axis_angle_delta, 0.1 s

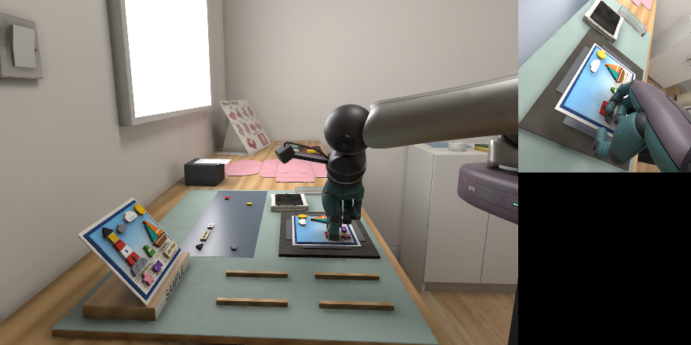R 460 -13 849, 3 9 -100, -31 -95 -10, 14, tips 18 26 106, 17 68 108, 7 43 74, -10 41 66, -21 39 59. Base. Camera 703 597 1123, -16 -96 -22, -99 17 -2

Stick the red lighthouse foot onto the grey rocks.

position: 3.9 -2.5 2.1; rotation: -0.96 0.28 -0.01 1.2; gripper: 1.3; thumb: -0.1 0.1 0.0; index: 0.0 -0.2 -0.1; middle: -0.1 0.0 0.0; ring: 0.0 -0.1 0.0; little: 0.0 0.0 0.1
base: 0.0 0.0 0.0
